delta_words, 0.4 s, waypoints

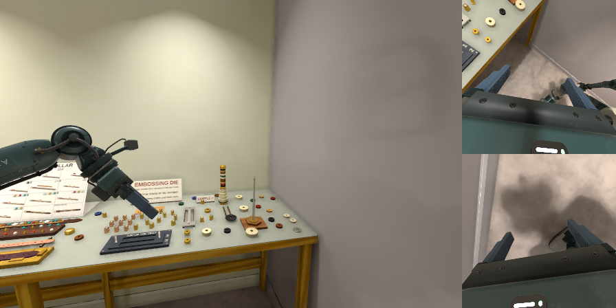R 351 1003 -231, 0 98 -20, -73 -13 -67, 110. L -208 209 430, 58 78 23, 55 -17 -82, 110. Base. Head 12 10. Camera 1323, 0 18 98, 100 0 0

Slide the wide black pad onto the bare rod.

R down 1 away 1 L left 20 up 2 away 8 tipaway 3 cw 1 tipleft 10
